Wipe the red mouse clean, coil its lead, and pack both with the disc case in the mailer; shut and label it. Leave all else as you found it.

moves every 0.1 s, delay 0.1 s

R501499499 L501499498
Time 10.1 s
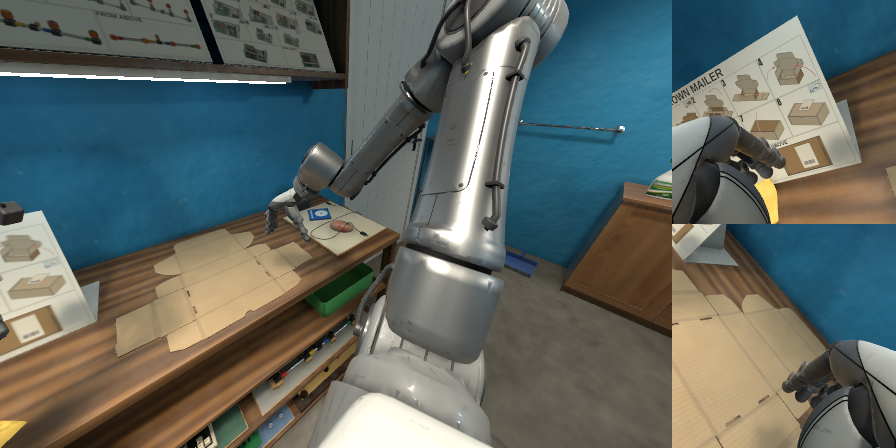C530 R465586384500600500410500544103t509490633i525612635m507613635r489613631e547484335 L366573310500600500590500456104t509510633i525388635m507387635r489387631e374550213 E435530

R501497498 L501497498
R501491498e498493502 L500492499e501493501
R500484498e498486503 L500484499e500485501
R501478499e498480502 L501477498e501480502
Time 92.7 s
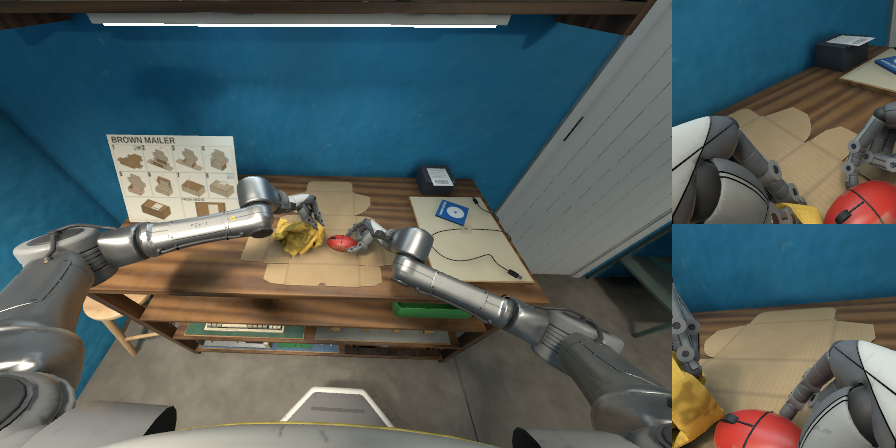C548 R510646364429571503503500600028t514520633i516581635m507547574r489545566e612619278 L487634370539591485459503409000t518453634i527443636m508447636r489453629e379587307 E503547

L532507485510495503500t504469484
L519508482516492505500t504466482i492525488m498513493
L508509479521489507500t505463479i491528486m501513492r500501499
L503511478524488508500t505463479
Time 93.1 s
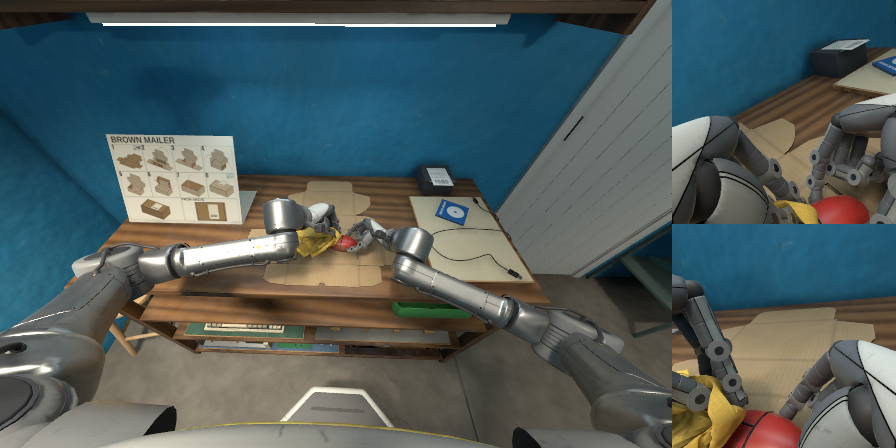C548 R510646364429570503503500600028t514520633i516581635m507547574r489545566e612618278 L498637365533594505466517407000t518453634i527443637m504449635r489453629e389601307 E503547

L502512477523488507500t505464479m501512493
L499513476516492505500t505464479
L495515476508496503500t505464479e501519477
L494515484t505464479e497509485
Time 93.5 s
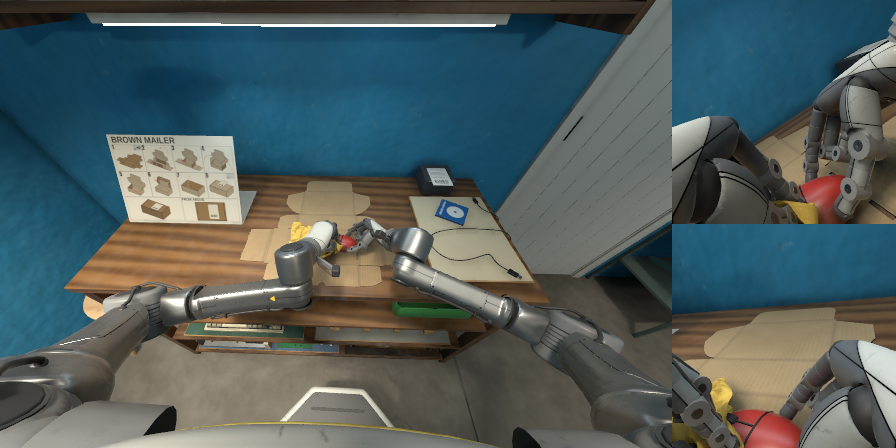C548 R510646364429570503503500600027t514520633i516581635m507547574r489545566e611619279 L498642356523591534477539411000t518452634i527443637m506448636r489454628e396619295 E503547

L497512493501500501500t504467481i491526487m500512493r500499501e498505492
L505508501t504470485i492524489m500511494e505503500
L510505506500500500500t502478490i493520492m500508496r500498501e510502505
L506502505t501484494i494517494m502506497r500498501e506500505
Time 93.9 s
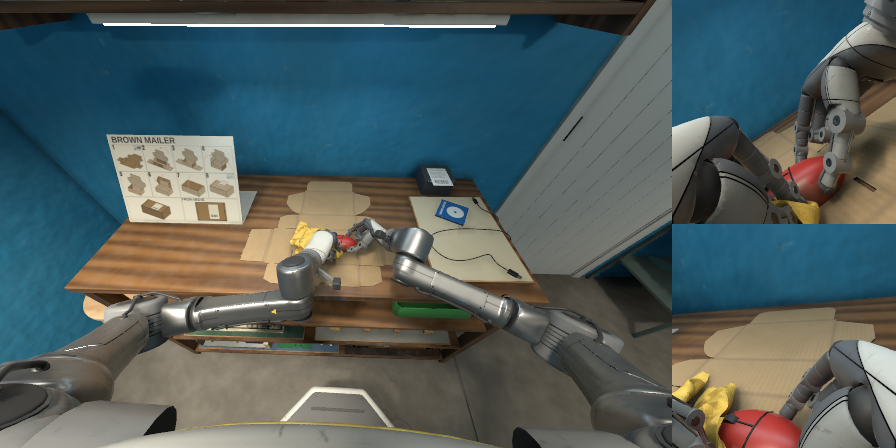C548 R510646364429570503503500600028t514520633i516581635m507547574r489545566e612619279 L498646354522591536477541412000t518452633i528443637m503450635r489454629e396622291 E503547

L498501503t501484493
L488500504t502479491i492517493m501506496r500499501
L483499506t503475488i493519491m500508495
L498498502t503471486i495523490m500509495r500501499
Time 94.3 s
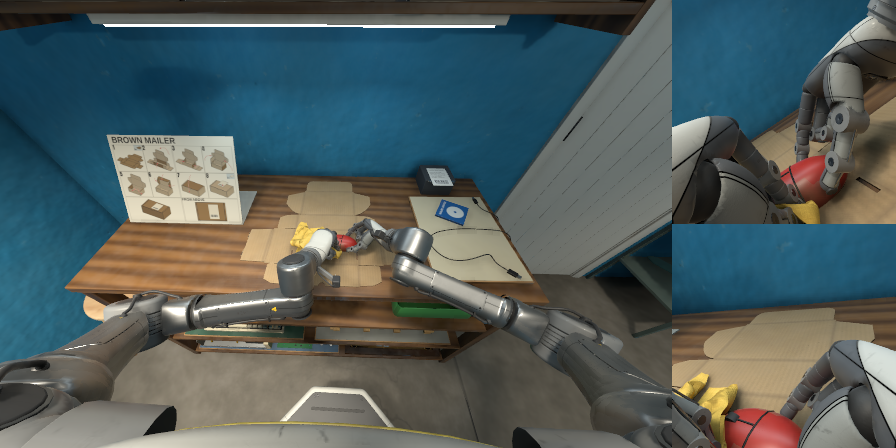C548 R510646364429570503504499600027t514521633i516582635m507547574r489545566e611619279 L496647356522591536477541412000t518454634i522442637m505450636r489452630e396622292 E503547

L515497498t504467483i497527488m500510494
L510497499t505464480i493528487m500511493r500502499e509501506
L494498503t505462478i492528486m499512492e494495502
L490500504t505462479m498512493e492495500
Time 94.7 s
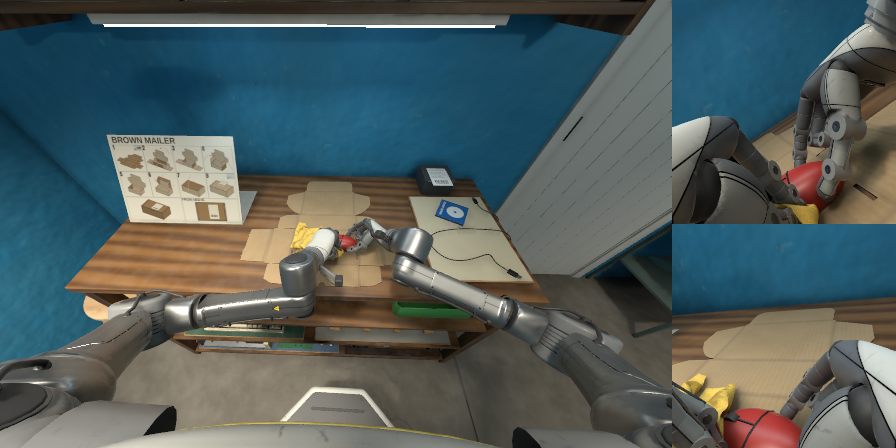C548 R510646364429570503504499600027t514521633i516582635m507547574r489545566e611619278 L498646356522591536477541412000t518454634i526444636m507449636r489453629e397622293 E503547

L495501501t505462479i491526487
L506502497t505462479
L512503495t504465481i491524488m499512493
L499502500t503471485i492521490m499510494r500499501
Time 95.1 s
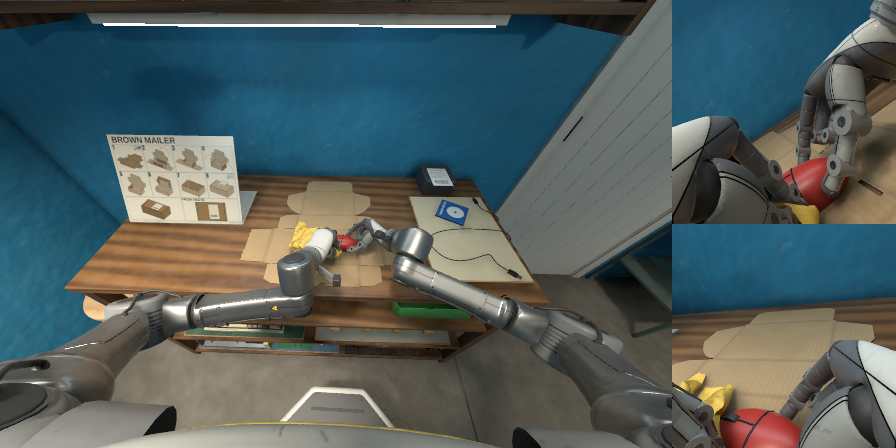C548 R510646364429570503504499600027t514521633i516582635m507547574r489545566e612619278 L499646356522591536477541412000t518454634i527445636m507448636r489454629e396621292 E503547

L483501505t503475488i493519492m499509495r500498501
L490499503t503471486i492521491m500510495r500499500
L509498498t504467483i492523489m499511494e508501506
L518495498t503474488i494520491m499509495
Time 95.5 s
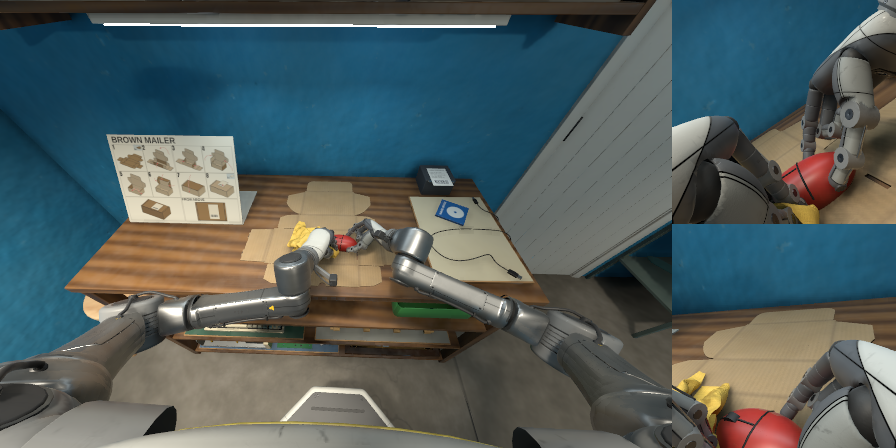C548 R511646364429571503504499600027t514521633i516582635m507547574r489545566e612619278 L497647356522591536477541412000t518454634i527444636m507448636r489453629e395621291 E503547

L516492503499500500500t503474488i494519492m498509495
L507490510495503498500t504470485i494521490m499510494
L499488517490506496500t504466483i494524489m500511494
Rt502506499i502484498 L493487520484509494500t505463480i493526487m498512493r500501500
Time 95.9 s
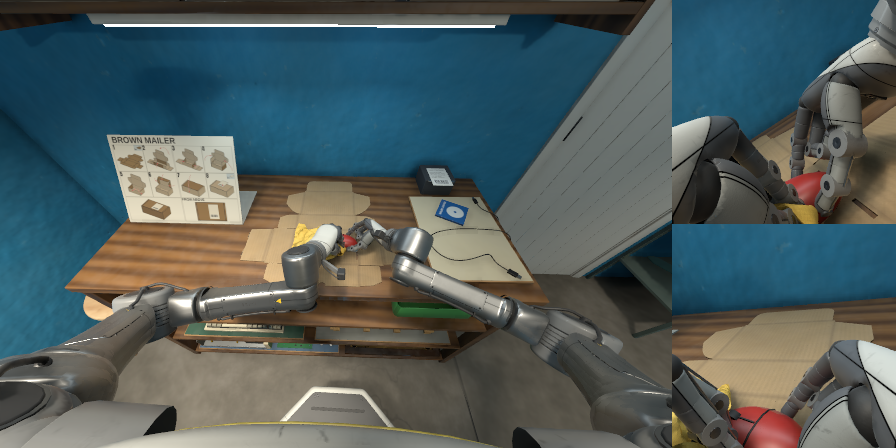C548 R510646365429570503504499600027t514522633i516584635m507547574r489545566e611619279 L501643358525592531475537410000t518455634i525444636m507448636r489453629e398620296 E503547

L491488520479512492500t505461478i492527486e475455526
L492489519477513492500t505461478e476448528
L493489517479512492500t505462479i492526487e483450527
L495491511487507495500t505462478m498513492
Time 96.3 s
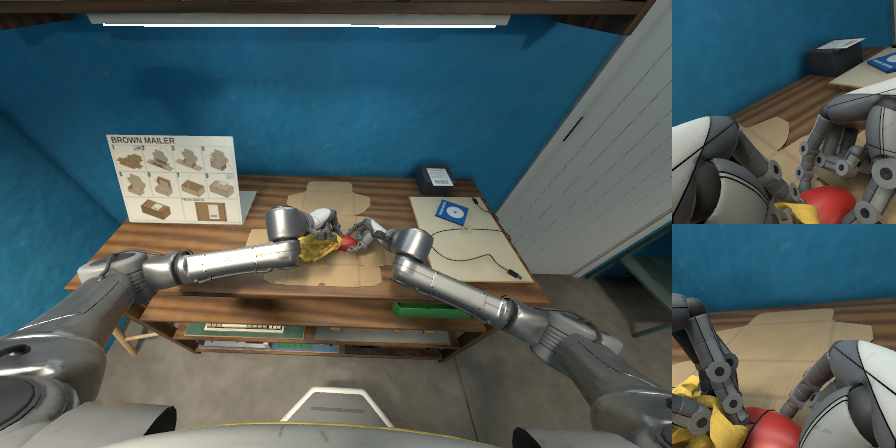C548 R510647364429571504504499600027t514521633i516583635m507547574r489545566e611619278 L499639364536593498462512408000t518454634i527445636m507448636r489454629e390604306 E503547

L497495504495502498500t505462478
L498498500t505462478
Rt502508499i500486498 Lt504468484i493523490m499511494r500499500
Lt503476489i494518492m499509495r500498501
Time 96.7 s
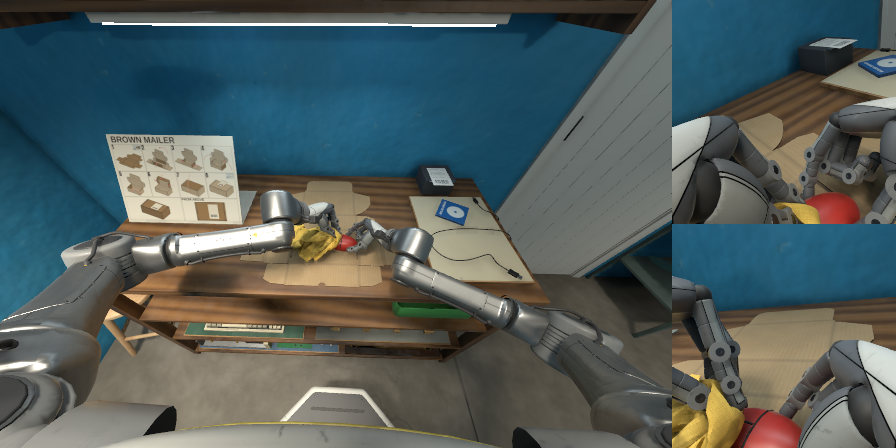C548 R510646364429570503504499600027t514521633i517582636m507547574r489545566e611619278 L498637366539592489459506409000t518454634i526444636m506448636r489454629e388595310 E503547

Lt502482493i495515494m499507496r500497501
Lt502481492
L499499499t502481493
Lt502481492
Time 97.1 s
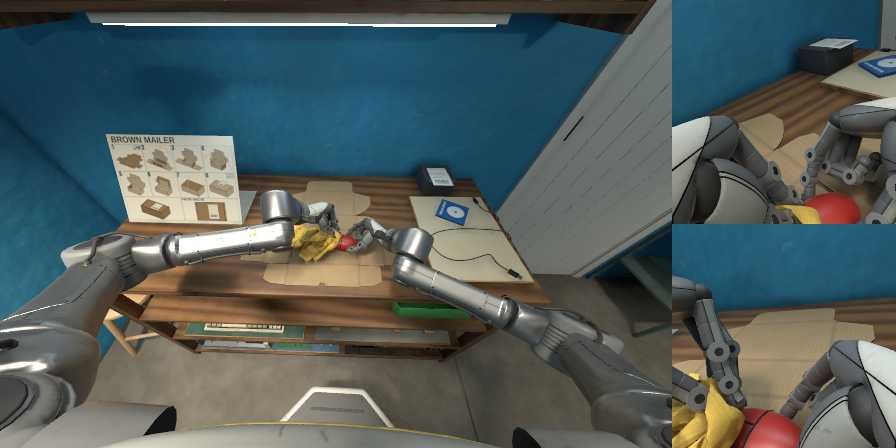C548 R510646364429570503504499600027t514521633i516582635m507547574r489545566e611619278 L498637366539592489459506409000t518455634i525444636m506448636r489451630e387595310 E503547

Lt502481492
Lt502481492
Lt502481492
L502501503496499505500t502481492
L505502509490497513500t502481492
L507503512486495520500t502479491i497516493m500507496
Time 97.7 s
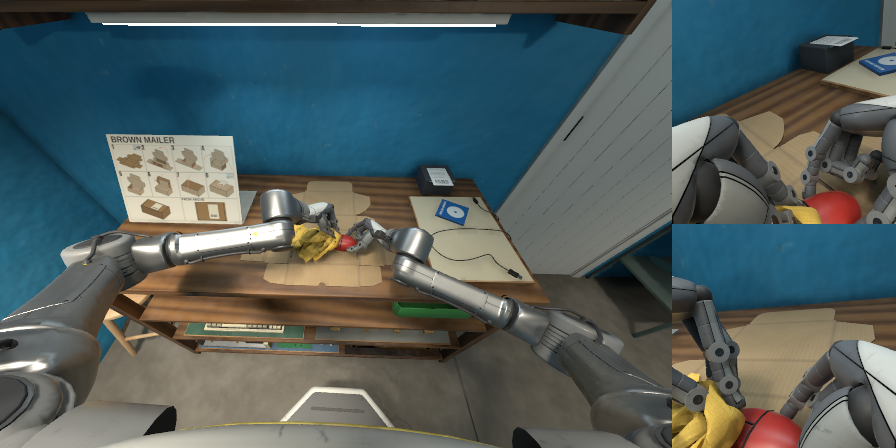C548 R510646364429571503504499600027t514521633i516582635m507547574r489545566e612619278 L498638366536592487459503409000t518456634i524444636m506448636r489451630e389594312 E503547

L508505513485495523500t503475489i496518492m500508495
L507506514486496521500t503471487i495521491m499510495r500501500
L506508517490497516500t504468485i493522490m499511494
L503510519494498510500t504465482i490521490m499512493r500502499
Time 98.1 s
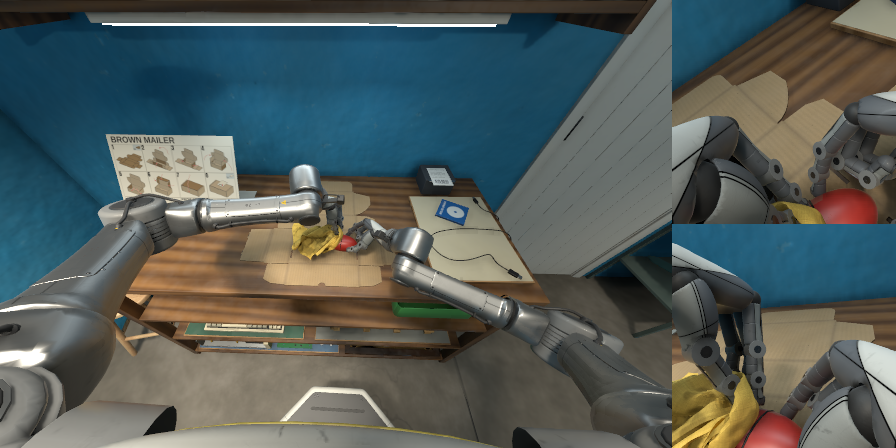C548 R510646364429570503504499600027t514521633i516582635m507547574r489545566e611619278 L500640371510594469469473409000t518455634i529447636m507447636r489451630e405582326 E503547

L500512518t505462479i490524488m499513492r500502499
L500511508t505462478i491525487
L501507492t505462478
L503503487t505465481i491524488m500512493
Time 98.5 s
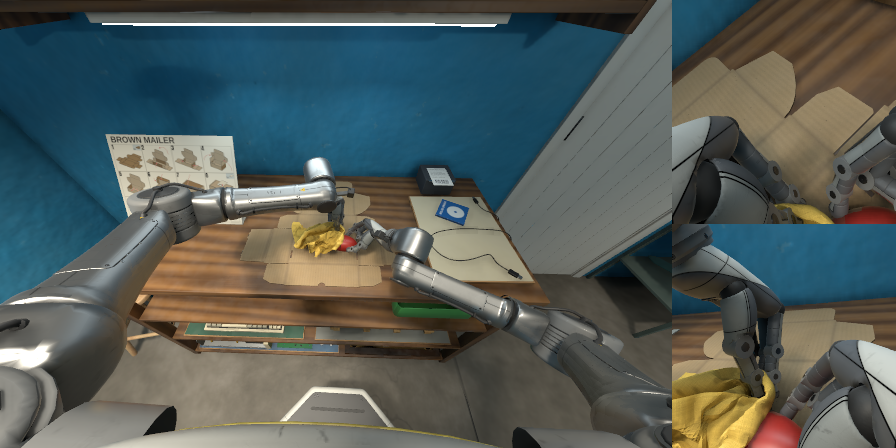C548 R510646364429570503504499600027t514521633i516582635m507547574r489545566e611619278 L501645378502593463473465410000t518454634i527445636m506448636r489454629e414581330 E503547

L505501492t504469484i492522490m499511494r500499500
L500502496t504468483i492523489
Rt502511499i501489499 L489501497t504465481i491526488m502511494r499500500e491497498
L490499497t505464479i491527486r500499501
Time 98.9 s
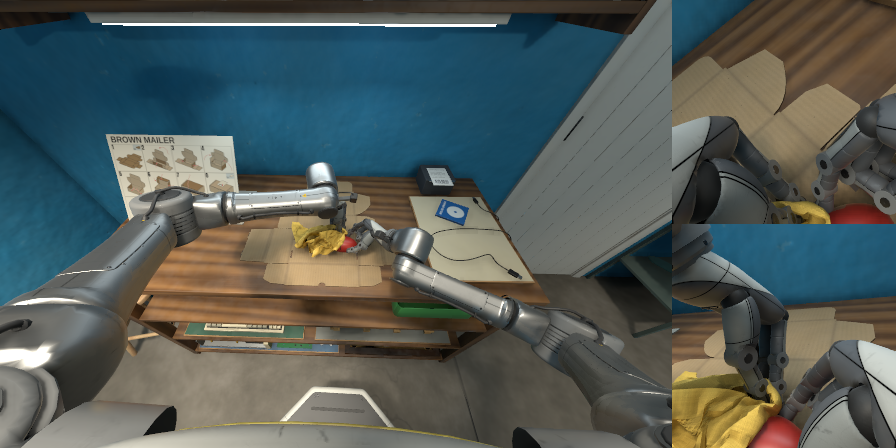C548 R510646363429570503503500600028t514519633i516580635m507547574r489545566e611619278 L502646375502593464473466410000t518453633i527443636m503450635r489455628e413582329 E503547

L507496497t505464479m502510494
L509497497t505464479m501511493
L493498498t505465479
L490501499t504465480
